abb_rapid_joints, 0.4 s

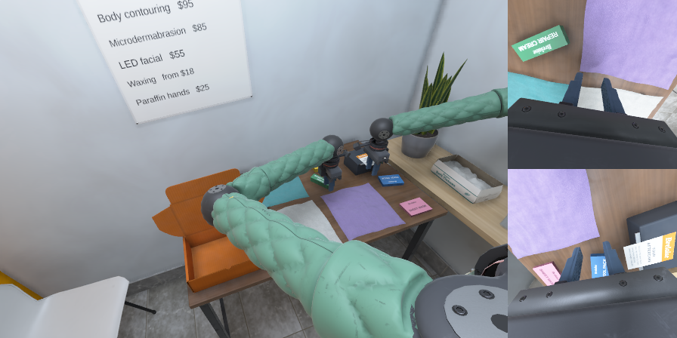R joints 77 56 -100 108 76 -73 -22, 706 -300 108, 0 0 -100, 98 -21 0, 36. L joints 69 20 -91 94 71 -82 -23, 724 -87 96, -1 -3 -100, -99 15 1, 33. Torso joints 810. Base. Camera 110 423 856, 74 -22 -64, -38 -92 -12
T_ROB_R: MoveAbsJ [77.2,55.6,-100.0,108.3,75.8,-72.7,-22.4], vmax, fine, tool0;
T_ROB_R: g_MoveTo 36.0;
T_ROB_L: MoveAbsJ [69.4,20.0,-90.6,94.4,70.5,-82.3,-23.1], vmax, fine, tool0;
T_ROB_L: g_MoveTo 32.9;
Set_torso [809.8];
Set_base [0.0,0.0,0.0];

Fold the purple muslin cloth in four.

T_ROB_R: MoveAbsJ [75.3,55.4,-100.7,108.0,73.7,-70.9,-25.2], vmax, fine, tool0;
T_ROB_R: g_MoveTo 33.0;
T_ROB_L: MoveAbsJ [69.1,19.2,-91.5,93.0,69.2,-82.4,-23.1], vmax, fine, tool0;
Set_base [-0.1,-0.1,0.0];
